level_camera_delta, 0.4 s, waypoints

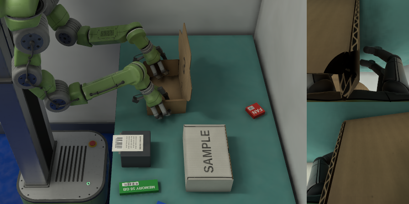R 56 1345 1183, 51 86 -2, 2 1 100, 13, tips 18 -17 129, 18 12 127, -18 11 129, -18 -14 128. L 53 1331 1419, 52 85 1, -2 1 100, 37, tips 18 19 131, 18 -34 132, -18 -25 131, -18 12 131. Base. Camera 1355, 0 74 68, 100 0 0

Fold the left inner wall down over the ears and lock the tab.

R498505500501498499499t500502499i500500499m500500500r500504497 L499516502500500501497t500498500i500501500m500500500r500501500 B500500500
